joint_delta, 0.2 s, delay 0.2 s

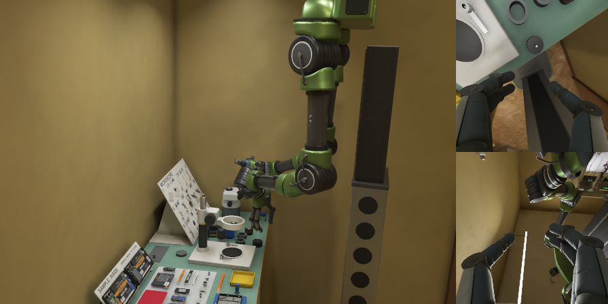R joints 28 -5 71 111 -95 162, 379 -147 1109, -17 93 34, -98 -13 -15, 55, tips 0 -37 146, 12 36 147, -12 36 146. L joints -32 -12 92 50 -83 88, 268 -22 898, -13 -12 -98, -45 -88 17, 55, tips 0 36 145, 12 -35 146, -12 -36 147. Torso joints 832. Base. Camera -105 1579 1591, 31 -92 -23, -95 -32 3

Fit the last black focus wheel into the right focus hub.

R500499502500500500501t500500500i500500500m500500500 L409625309395500354500t500499500i500500500m500500500 B500500500
